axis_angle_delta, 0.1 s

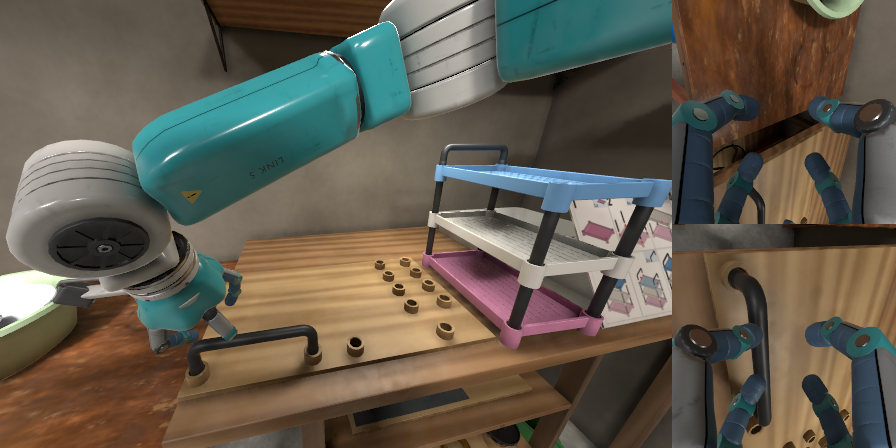R 457 40 124, 49 -10 -87, 49 -79 37, 44, tips 0 -29 123, 29 0 123, 0 29 123, -29 0 123. L 439 331 195, 68 -7 -73, 58 65 49, 50, tips 0 32 123, 31 0 123, 0 -32 124, -32 0 123. Base. Head -21 20. Camera 163 -33 350, 88 -34 -34, -36 -93 0

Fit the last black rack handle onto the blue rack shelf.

right position: 0.0 -0.1 -0.4; gripper: 4.3; thumb: 0.0 0.2 0.0; index: -0.3 0.0 0.0; middle: 0.0 -0.2 0.0; ring: 0.3 0.0 0.0
left position: 0.0 0.0 0.0; thumb: 0.0 -0.1 0.0; index: 0.0 0.0 0.0; middle: 0.0 0.0 0.0; ring: 0.0 0.0 0.0
base: 0.0 0.0 0.0
head: 0.1 0.0
